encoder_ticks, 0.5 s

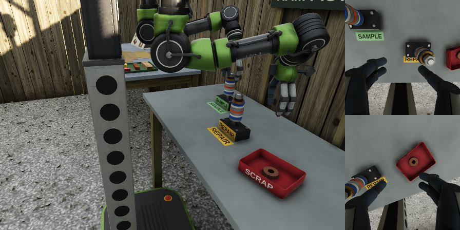R joints 22 -9 114 40 -106 94, 396 -274 227, 0 -2 -100, -25 -97 2, 69, tips 0 -44 146, 12 43 146, -12 42 147. L joints -22 -6 112 37 -90 117, 396 19 239, 0 0 -100, -1 -100 0, 67, tips 0 42 145, 12 -41 146, -12 -42 147. Torso joints 835. Base. Camera -107 -807 520, 25 86 -45, 96 -27 2
2293,1944,3346,2508,846,3120,69,0,-44,146,12,43,146,-12,42,147,1793,1985,3326,2467,1029,3380,67,0,42,145,12,-41,146,-12,-42,147,835,0,0,2048

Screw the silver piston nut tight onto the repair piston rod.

2293,1945,3346,2508,846,3120,69,0,-44,146,12,43,147,-12,43,147,1903,1958,3369,2496,951,3307,70,0,43,145,12,-42,146,-12,-43,147,835,0,0,2048
